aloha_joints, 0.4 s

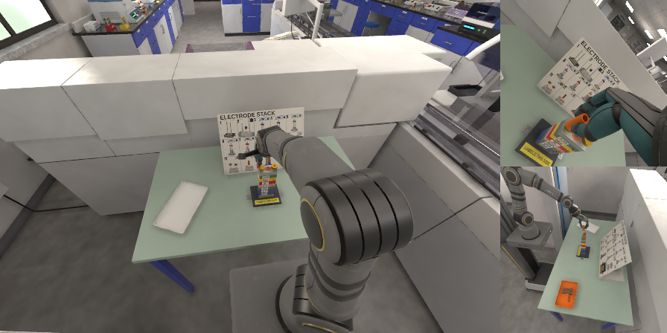R joints -67 6 -61 118 -4 23 15, 493 48 253, -1 0 -100, 100 -7 -1, 8, tips 13 27 104, 20 49 105, 6 48 105. Torso joints 592. Base. Head -8 48. Camera 17 147 762, 66 -9 -74, -14 -99 0
[-1.161, 0.098, -1.068, 2.063, -0.076, 0.404, 0.257, 0.10, 0.013, 0.027, 0.104, 0.020, 0.049, 0.105, 0.006, 0.048, 0.105, 0.592, 0.000, 0.000, 0.000, -0.138, 0.838]

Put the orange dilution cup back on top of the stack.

[-0.847, 0.148, -0.907, 2.037, 0.339, 0.380, -0.287, 0.00, 0.015, 0.041, 0.100, 0.018, 0.041, 0.102, 0.005, 0.041, 0.102, 0.592, 0.000, 0.000, 0.000, -0.138, 0.838]
